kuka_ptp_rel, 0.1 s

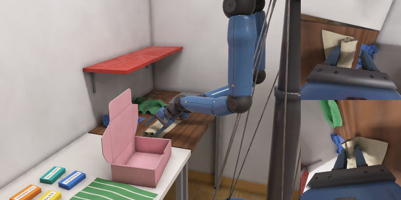R joints -26 -12 84 -62 -26 -18, 501 -105 39, 88 0 -47, -47 -1 -88, 27. L joints -24 -9 93 -28 -44 -52, 504 107 47, 71 4 -70, 70 0 72, 63. Torso joints 776. Base. Camera -91 1332 642, 42 -86 -31, -90 -42 -5

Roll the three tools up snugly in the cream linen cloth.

R: GRIP(17.6)
L: PTP_REL {A1 0.93, A2 1.64, A3 0.07, A4 3.65, A5 -4.73, A6 -3.55}
L: GRIP(66.7)
